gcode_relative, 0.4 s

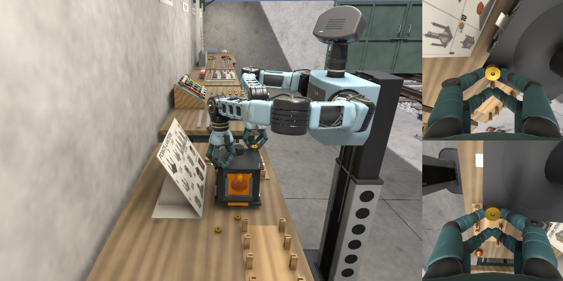R 338 -32 197, 0 -8 -100, 100 8 0, 18, tips 18 -17 130, 19 18 131, -19 5 127, -19 -7 127. L 476 149 198, -5 7 -100, -86 -51 0, 19, tips 18 18 130, 19 -17 131, -19 -5 127, -19 6 126. Base. Camera 492 1059 676, 2 -92 -39, -100 -2 0

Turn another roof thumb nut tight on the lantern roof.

T1 G91 G1 X-13.4 Y8.7 Z0.0 A-0.1 B-0.1 C-50.5 S3.9
T2 G91 G1 X14.9 Y-2.2 Z-1.2 A-0.1 B0.1 C-50.4 S3.8
